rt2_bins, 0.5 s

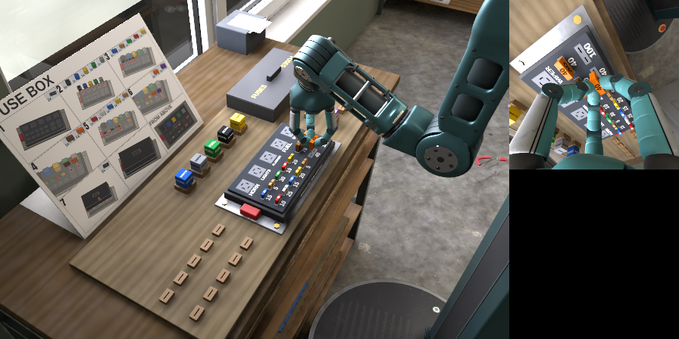R 344 -115 85, -7 3 -100, -32 95 5, 3, tips 0 -7 149, 14 8 152, -6 3 151. Base. Camera 192 638 756, 25 -66 -71, -94 -35 -1

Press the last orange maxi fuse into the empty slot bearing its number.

0 128 129 127 129 129 128 223 128 128 128 128 128 128 128 128 128 128 128 128
